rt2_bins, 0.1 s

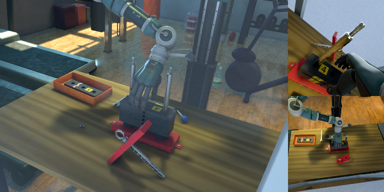R 477 -51 940, 2 -5 -100, 100 -5 2, 67, tips 15 6 125, 21 88 126, 4 87 126, -13 88 122, -27 88 109. Base. Camera 1184 241 1395, -80 -35 -49, -44 90 7

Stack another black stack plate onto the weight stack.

0 128 128 145 128 128 128 78 128 128 128 128 128 128 128 128 128 128 128 128 128 128 128 128 128 128
